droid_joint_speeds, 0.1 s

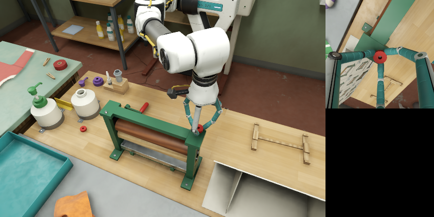R joints 109 -9 -88 36 -82 100 40, 631 168 262, 0 0 -100, -99 -10 0, 23, tips 0 -17 198, 17 8 199, -14 11 199. Torso joints 289. Base. Camera 1041 282 830, -58 -33 -75, -45 89 -5

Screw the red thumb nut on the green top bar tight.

[0.02, 0.09, 0.01, 0.20, -0.01, -0.05, 0.36, 0.95, 0.000, 0.000, 0.000, 0.000, 0.000, 0.000, 0.000, 0.000, 0.000, 0.000, 0.000, 0.000, 0.00]
